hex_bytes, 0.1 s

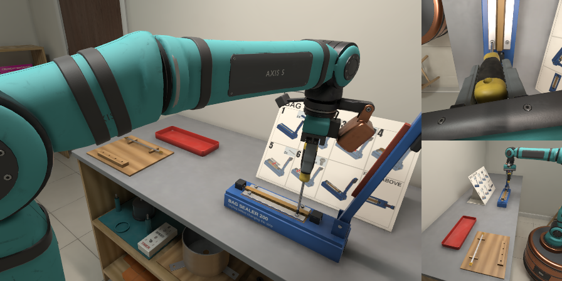R 232 297 524, -1 100 0, 42 1 91, 31. Base. Camera 518, 1 42 91, 100 -2 0

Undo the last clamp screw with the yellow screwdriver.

8077FD7FC7F7805A9BFF0800800800
